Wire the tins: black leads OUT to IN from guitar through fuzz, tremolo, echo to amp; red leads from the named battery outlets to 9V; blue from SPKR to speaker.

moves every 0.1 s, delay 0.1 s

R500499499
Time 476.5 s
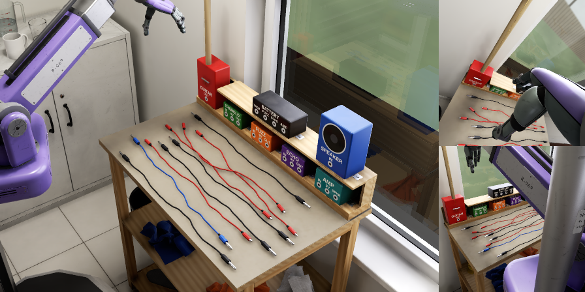C538 R455701668500600500596500529093t515490622i521603619m504605623r487605619l472601598e414663640

Rm500499500
Ri498500500m500485501r500493502l500498501
Ri496500500m500461494r500464501l501481507
Ri495500500m501442477r501442485l504457503
Rm502448466r503438464l509439482
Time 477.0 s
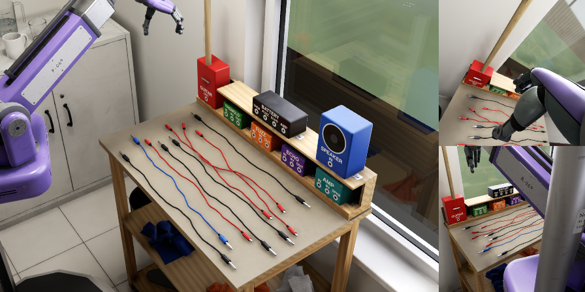C538 R455701668500600500596500529086t515490622i519603619m504579622r487584623l472591603e414663640

Rm502469470r504460461l509451468
Ri499500500r503483471l507473470
Rm501497493r501497489l503492483
Rr500499495
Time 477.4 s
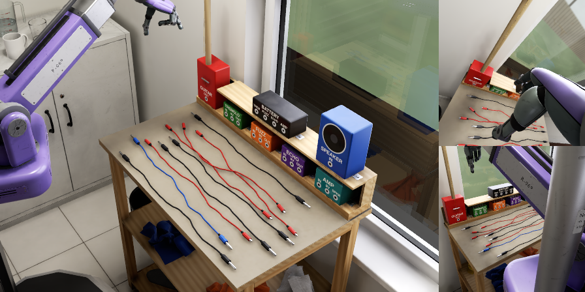C538 R455701668500600500596500529065t515490622i516603619m506537589r491532582l481534575e414663640

R500505498t500504500i500497501r500499497l501499497
R502515498t500508500i500494502
R504528499501501500500t500510500i499491503l501500499
R505539500501502500500t500511499i499490502
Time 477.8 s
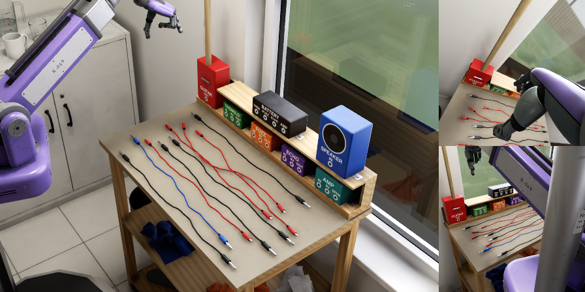C538 R456705668500600500596500529057t515495622i516599620m506537587r491531579l481532571e415666640

R506549499501502500500t500510496i499490497
R507553499501503500500t500511489i500490492
R507554499t500510487i501490487
R507554499500503500500t501510489i502490487
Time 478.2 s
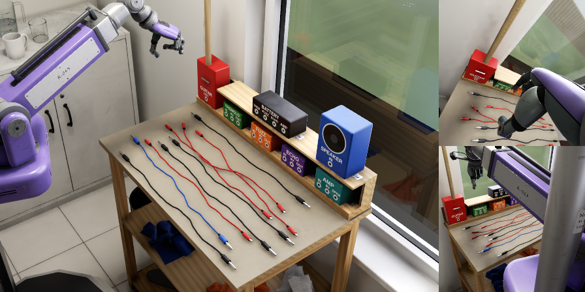C538 R458725668500600501597500526036t515510615i515586616m506537587r491531579l482532570e416682640

R507555499501503500500t501509492i502490491
R508555500501503500500t501510495i501490496
R508556500501502500500t501510497i501491499
R507555499501502500500t501511498
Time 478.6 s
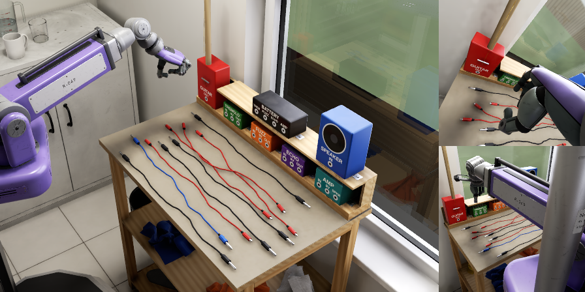C538 R461749668499600502598500522019t516521605i517573606m506537587r491531579l482532570e417700640

R507554499501503500500t501507499i501495499
R507554499t500500499i500495499
R507555500501503500500t500499500i500496499
R507555500501503499500t500499500
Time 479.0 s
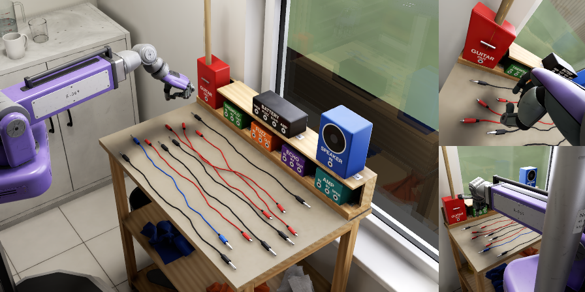C538 R464772669499600503598501519008t517528604i518567605m507537587r491531579l482532570e420719641

R506551501t500503500i500499500
R505547501500502500500t500502499i500496499m500499499r500500499
R503537503t501509496i502489495m500498496r500499496l501500497
R501526506501501500500t500501500i500499500m499500500r500500499l501500500
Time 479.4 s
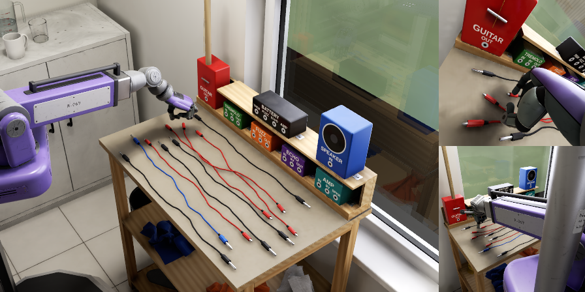C538 R467793669499600503599500515005t517530603i518563604m507536586r491531578l482532570e422736642

R499514505i499503501m500501501l500500501
R499505502
hold
R500499499
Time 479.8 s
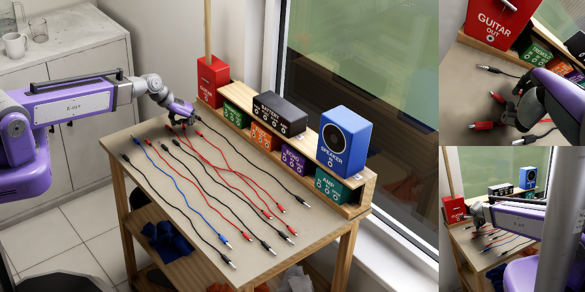C538 R467798671499600504599500515004t517531604i518564605m507537587r491531578l481532570e423743644

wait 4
R500498498
hold
hold
hold
R499502501
R499506503499501500500
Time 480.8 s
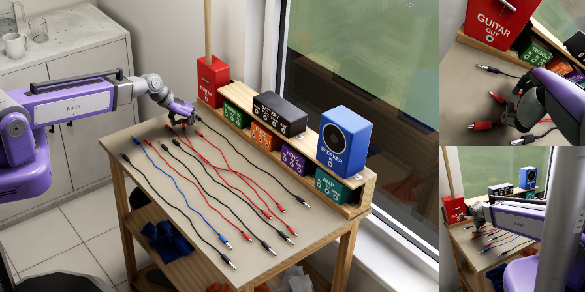C538 R467798671499600504599500515004t517531604i518564605m507537587r491531578l481532570e423743644

R499509505
R499511505
R499511503
R499511502
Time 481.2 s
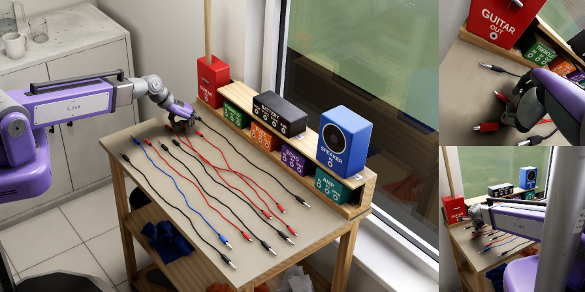C538 R467802673499600503599500514004t517531604i518564605m507537587r491531578l481532570e423746646

R500510500
R501508500t500501500i500499500
R503504500
R504502500t500503499i500497499m500498497r500499497l501500498
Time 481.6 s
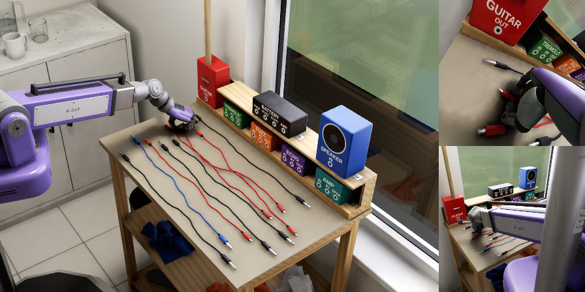C538 R467806674500600503599500514004t517531604i518563604m507537587r491531578l481532570e423749647

R504501500t500504499i500497500m500498496r500499496l502499496
Ri500498500m500498496r500499496
Rt500504500i500498500m500498496r500499496l502500496
Ri500498500m500498496r500499496l502500496
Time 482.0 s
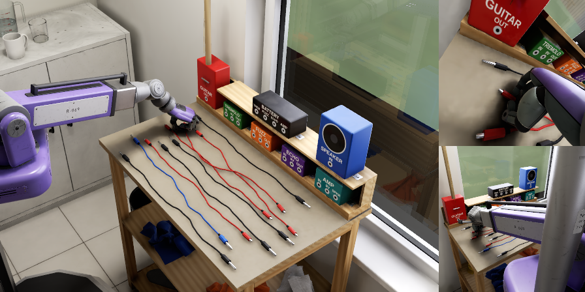C538 R468806674499600503599500514000t517534602i519559603m507535583r491531575l483531567e424749648

Rt500503500m500499496r500499496
Rt501503499i501497499m500499496r500499496l501499496
Rt501503499m500499496r500499496l500500497
Rt501503499m500499496r500499496
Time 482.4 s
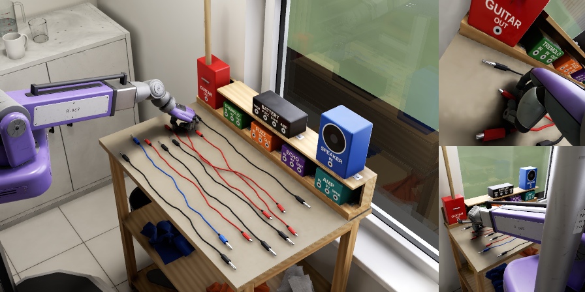C538 R468806674499600503599500514000t517536603i519559603m507533578r492529571l484531561e424749648

Ri500497499m500500496r500499496l500501498
hold
hold
R500499499t501508496i502491496m500500501r500501499l501500502
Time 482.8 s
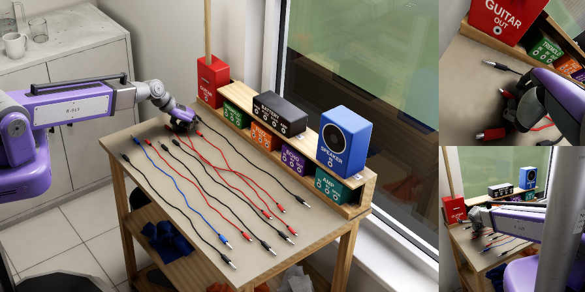C538 R468806674499600503599500514000t518537603i519559603m507533574r492528567l483531559e424749648

R500497499t502517490i503484490
R500493499t503523484i505479483m500500499r500501498l501500501
R500489498t504523483m500500498r500500497l500500499
R500482494500499500500t504525482i504479483m500500497r500500496
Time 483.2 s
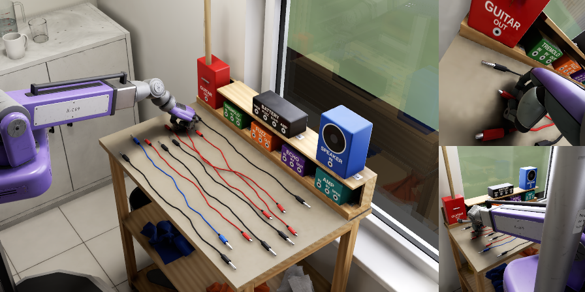C538 R468805674499600503599500514000t517538603i520556602m507533574r492529567l483531559e424748648

R500475492500497500500i505480484m500500497l500500499
R494467496500494500500r500500497l501500499
R487463503500490500500t505524481i505480483
R479463510500488500500
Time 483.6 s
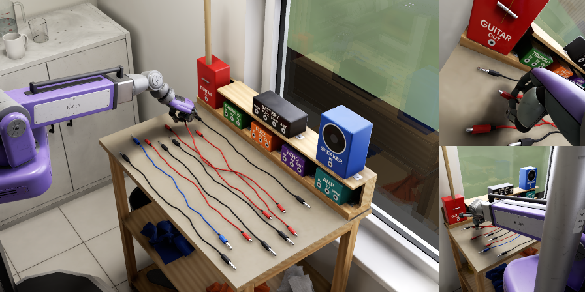C538 R467794673499600503598500520000t516538604i519557603m507533571r492529565l483531557e424741645

R476466514501488500500
R479474512501491500500
R486482508500494500500
R493490504500497500500
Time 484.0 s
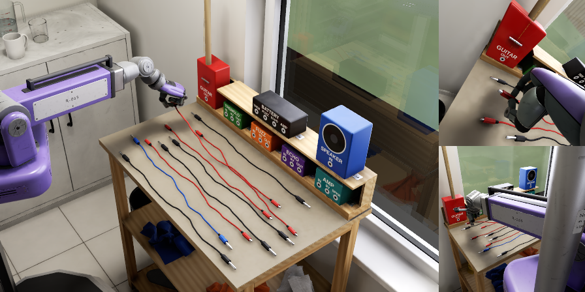C538 R458782678499600503594500534000t517538604i519557603m507533570r492529564l483531557e417730645

hold
hold
hold
B499497500
B496489500
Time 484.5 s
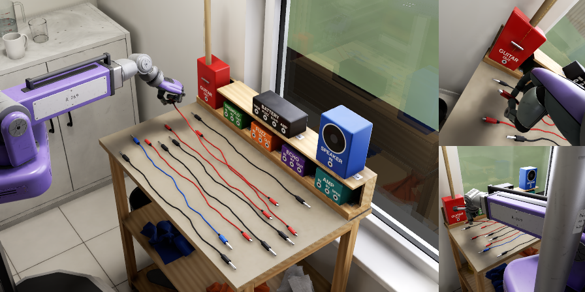C538 R457780679499600503593500536000t517538604i519557603m507533570r492529564l483531557e416728645

Rt504524480 B491477500
B487466499
B483455499
B481448499
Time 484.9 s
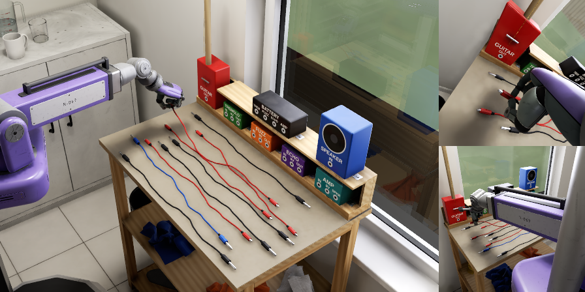C538 R457780669499600503593500536000t517538604i519557603m507533570r492529564l483531557e415728635

B479443500
B477440500
B477439499
B478442499
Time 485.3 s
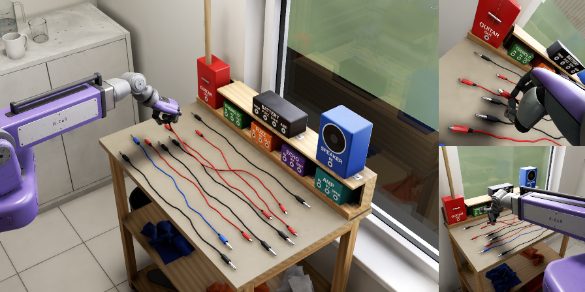C538 R455780644499600503593500535000t517538604i519557603m507533570r492529564l483531557e414728610

R500500500 B480446499
B482454499
B486462499
B490473500
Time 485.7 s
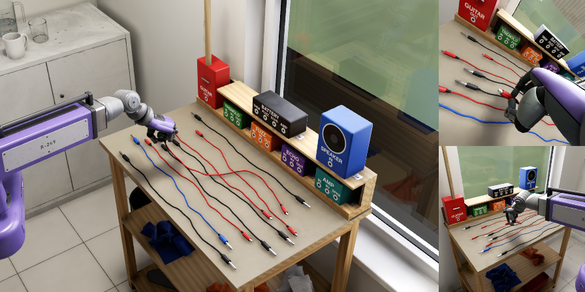C538 R454780618499600503594500535000t517538604i519557603m507533570r492529564l483531557e412728586

B495486500
hold
Rt505524479
hold
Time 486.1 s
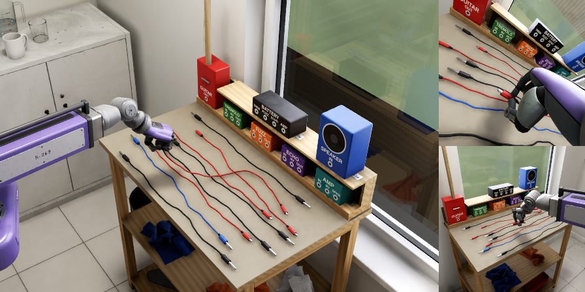C538 R453780610499600503594500535000t517538604i519557603m507533570r492529564l483531557e412728577

hold
hold
R492499504500497500500
R484499510500494500500
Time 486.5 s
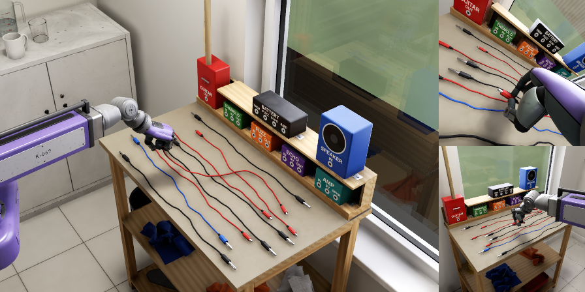C538 R453780611499600503594500535000t518538604i519557603m507533570r492529564l483531557e412728578

R476500519500490500500
R472503524501487500500
R470513524501485500500
R471524520501484501500
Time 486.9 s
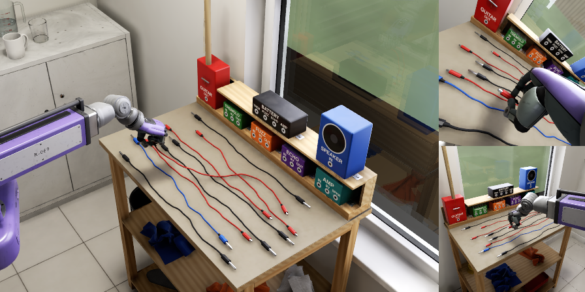C538 R445781618499600503588500547000t518538604i519557603m507533570r492529564l483531557e406729581

R473533515500484501500
R476538511500484501500
R483536505501488500500
R492530500501493500500
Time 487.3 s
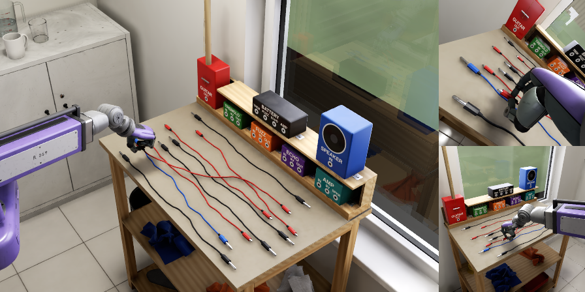C538 R433794625498600502576500565000t518538604i519557603m507533570r492529564l483531557e401738583

R498522497
R501515497500499501500
R502510498
R502508498t504524478i505480484
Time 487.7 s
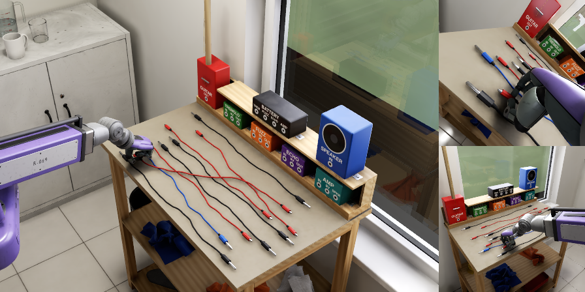C538 R431804625498600502571500570000t518538604i519557603m507533570r492529564l483531557e401747582

R501504498
Rt503525480i505479482
hold
hold
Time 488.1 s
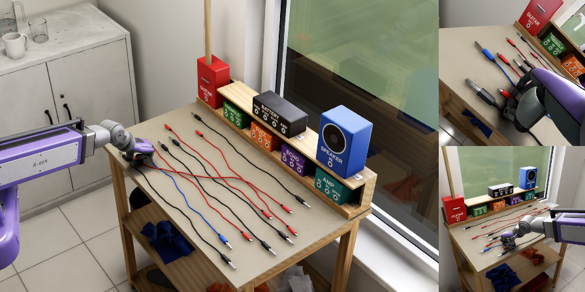C538 R432806625497600502571500570000t518539604i519557603m507533570r492529564l483531557e402748582

hold
hold
R500499499
hold
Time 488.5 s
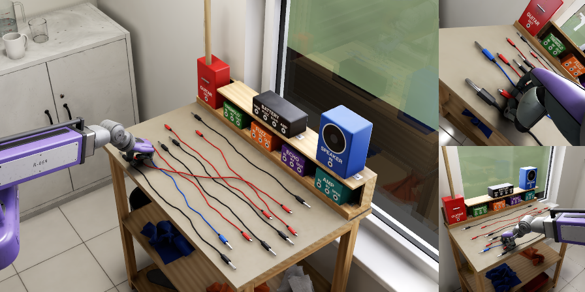C538 R432806625497600502571500570000t518539604i519557603m507533570r492529564l483531557e402748582

hold
hold
Rt504523481i505479483
Rt502515490i502487491m500500503r499500503l500500505
Rt501502498i500500499m500502510r499501509l500499508
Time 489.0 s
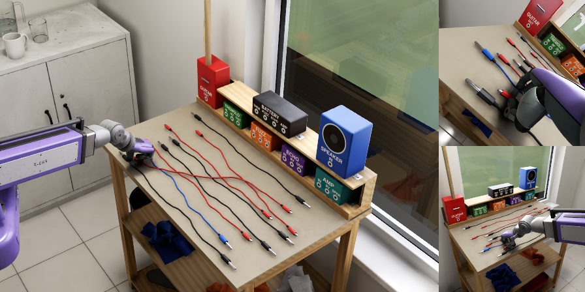C538 R432805625497600502571500570000t518538604i519557603m507533570r492529564l483531557e402748582

Rt500493501i499507502m500502510l499501509
Rt500492501i498508502m499503509l500501506
Rt500492501i498507501m499502508r500501503l500501504
Rt500497499i499503500r500501503
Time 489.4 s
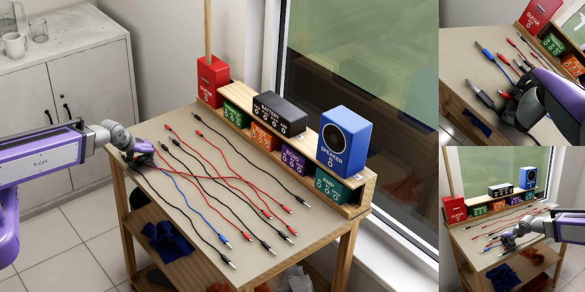C538 R432806625497600502571500570002t517532605i519564605m506535581r492530574l482531565e402748582

Ri500499500m500501504r500501503l500501502
Rr500501503l500501502
Ri500499500l500501502
R500498499t500501500l500500503
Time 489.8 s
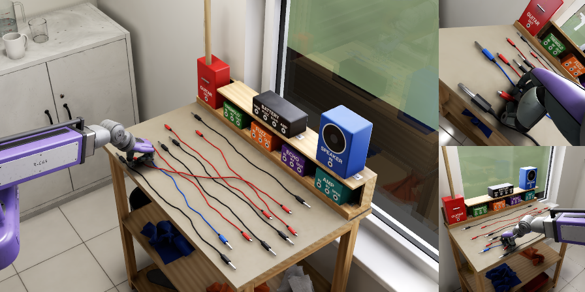C538 R432806625497600502571500570005t518530604i518564605m506536586r492531578l482532568e402748582

R500496499
R500493499
R500489499
R501485498
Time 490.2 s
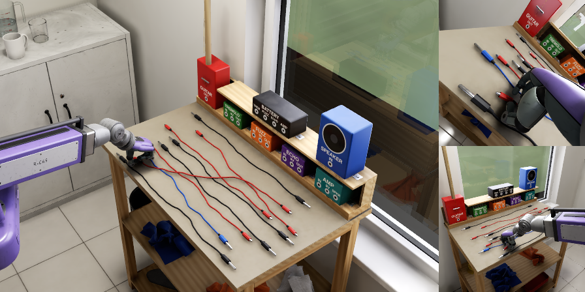C538 R432804625497600502571500570004t518531604i518564605m506536586r492531579l482532570e402747582

R504480498
R510479495
R521483488
R533487481
